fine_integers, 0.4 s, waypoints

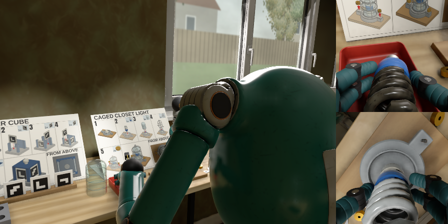R 452 12 100, -2 0 -100, 72 70 -1, 43, tips 0 -31 145, 12 30 146, -12 29 146. L 442 257 47, 79 -30 -53, -31 -95 9, 41, tips 0 30 145, 12 -27 146, -12 -28 147. Base. Camera -456 650 512, 83 -53 -19, -53 -85 3
45214,1181,10024,-12161,-28809,86,4344,0,-3084,14493,1151,3002,14608,-1152,2937,14643,44214,25711,4678,25454,-3345,13770,4069,0,3045,14547,1151,-2659,14603,-1152,-2810,14676,0,0,0

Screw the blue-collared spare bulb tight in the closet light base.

45281,1134,9978,-16146,-26771,51,3967,0,-2804,14488,1152,2351,14635,-1152,2653,14658,43928,25831,7435,25404,-3690,13736,7448,0,5061,14545,1151,-4864,14701,-1152,-4959,14675,-4,8,-2
